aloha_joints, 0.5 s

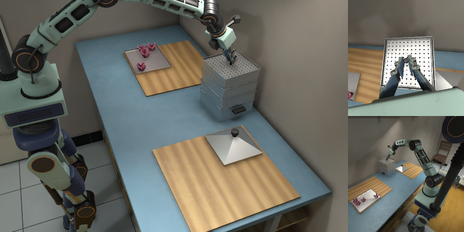R joints 16 48 -1 63 28 46 -52, 776 -121 1113, 51 19 -84, 35 -94 -1, 15. Torso joints 445. Base. Camera 118 -1148 1822, 28 71 -65, 93 -37 0
[0.274, 0.830, -0.016, 1.096, 0.491, 0.799, -0.908, 0.11, 0.445, 0.000, 0.000, 0.000]

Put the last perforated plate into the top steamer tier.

[0.290, 0.875, 0.014, 1.144, 0.508, 0.712, -0.957, 0.00, 0.445, 0.000, 0.000, 0.000]
